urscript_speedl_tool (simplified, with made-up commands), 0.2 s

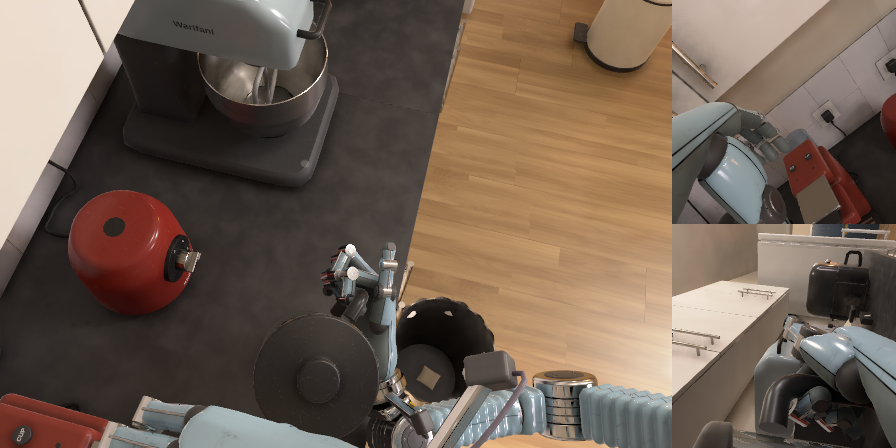R 5 730 284, -80 -58 17, 25 -6 97, 0, tips 58 137 65, 23 60 61, 5 80 78, -13 76 71, -31 81 81. L -65 487 41, 0 100 0, 97 0 -25, 108, tips 16 -23 126, 25 -155 127, 6 -155 127, -11 -156 122, -28 -156 103. Camera 1847, 2 90 43, 100 -2 0

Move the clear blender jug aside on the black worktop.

right: speedl(in_tool([0.000, 0.000, 0.000, 0.00, 0.00, 0.00]), a=5)
right: rq_move(255)
right: set_thumb([0.000, 0.000, 0.000])
right: set_index([0.000, 0.000, 0.000])
right: set_middle([0.000, 0.000, 0.000])
right: set_ring([0.000, 0.000, 0.000])
right: set_little([0.000, 0.000, 0.000])
left: speedl(in_tool([0.000, 0.000, 0.000, 0.00, 0.00, 0.00]), a=5)
left: rq_move(0)
left: set_thumb([0.000, 0.000, 0.000])
left: set_index([0.000, 0.000, 0.000])
left: set_middle([0.000, 0.000, 0.000])
left: set_ring([0.000, 0.000, 0.000])
left: set_little([0.000, 0.000, 0.000])
